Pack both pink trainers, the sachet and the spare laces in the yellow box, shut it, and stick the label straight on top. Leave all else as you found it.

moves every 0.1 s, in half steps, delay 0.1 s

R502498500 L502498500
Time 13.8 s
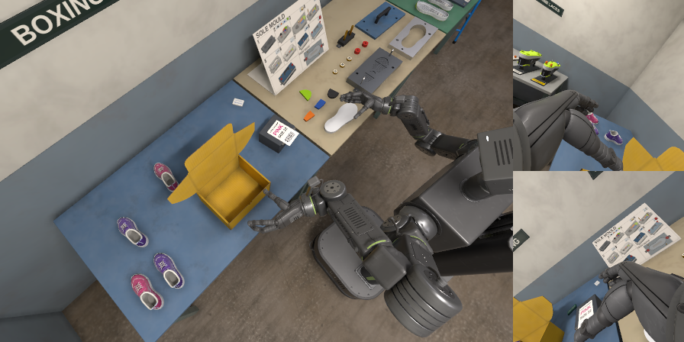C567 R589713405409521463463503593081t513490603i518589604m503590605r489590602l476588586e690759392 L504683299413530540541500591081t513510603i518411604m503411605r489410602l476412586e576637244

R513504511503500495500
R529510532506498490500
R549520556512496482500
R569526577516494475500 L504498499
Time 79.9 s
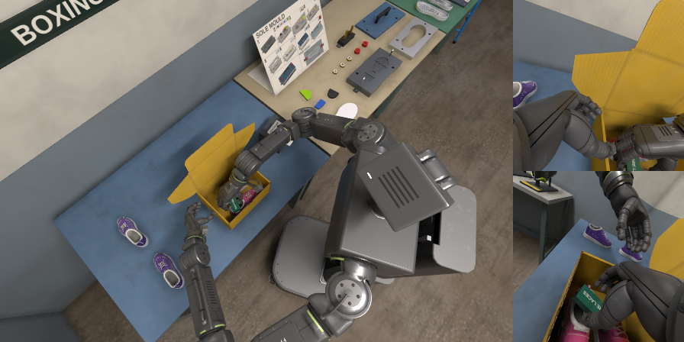C567 R480751322510598482413500450046t513508604i518566605m503566605r489567602l477569592e550721393 L458731311547557568586487451049t512492605i518430606m503430606r490429603l477428592e491687205

R495412545t500503500
R516416562t500504500
R558436568
R596456560t500502500
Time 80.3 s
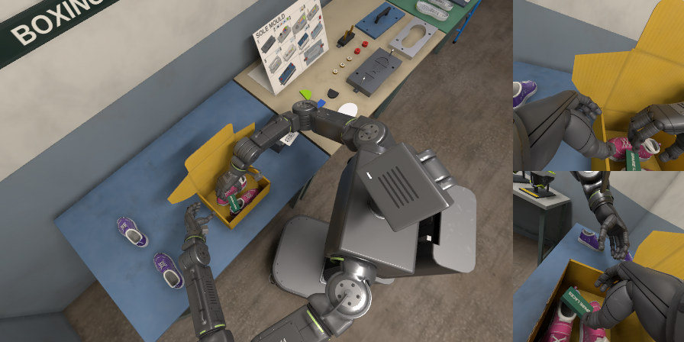C567 R480740327510598482413500450044t512510604i518566605m503566605r489567602l477569592e549716397 L458732311547557568586487451049t512492605i518430606m503430606r490429603l477428592e491687205

R616468551
R611476540
R596484529
R569490520
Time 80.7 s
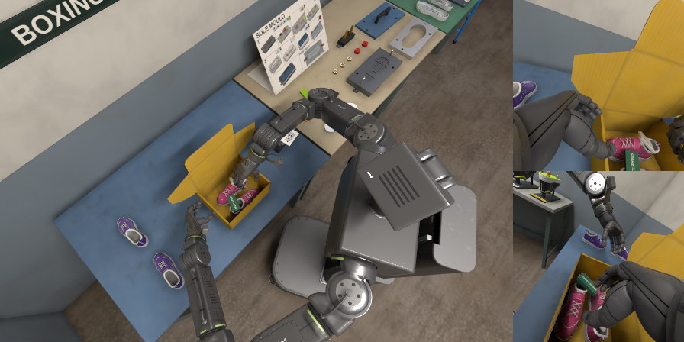C567 R498733337509598482413499450042t512512604i518566605m503566605r489567602l477569592e562711408 L459731312547557568586487451049t512492605i518430606m503430606r490429603l477428592e491687205

hold
hold
hold
hold
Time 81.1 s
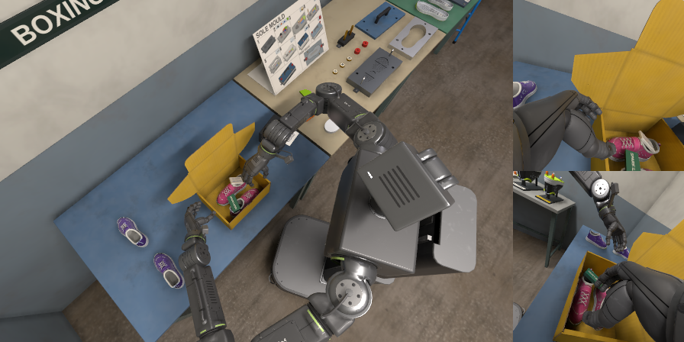C567 R504732339510598482413500450042t512512604i518566605m503566605r489567602l477569592e569709411 L459731312547557568586487451049t512492605i518430606m503430606r490429603l477428592e491687205

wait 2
B499503497
B496511490
B491523480
B486535469
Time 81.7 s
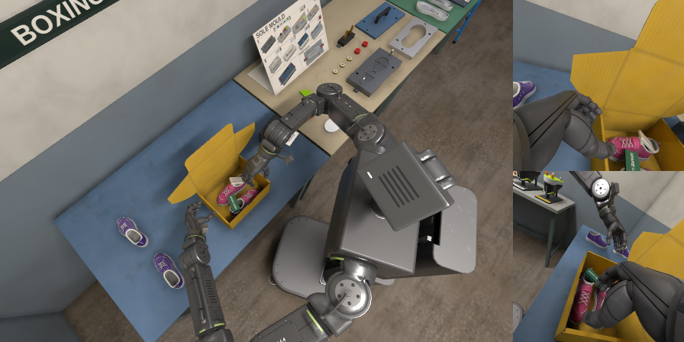C567 R505732339510598482413500451042t512512604i518566605m503566605r489567602l477569592e571709410 L459732312548557567586487450049t512492605i518430606m503430606r490429603l477428592e490687204

R503496489502500500500 B483545460
B480552453
B479557448
B478560446
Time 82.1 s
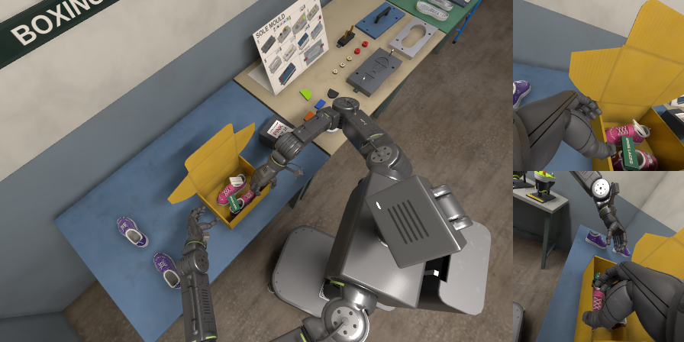C567 R511732327508598481408500461042t512512604i518566605m503566605r489567602l477569592e585709391 L463731306555557561579487440049t512492605i518430606m503430606r490429603l477428592e481687196

B479559447
B480556450
B482551454
B484543461
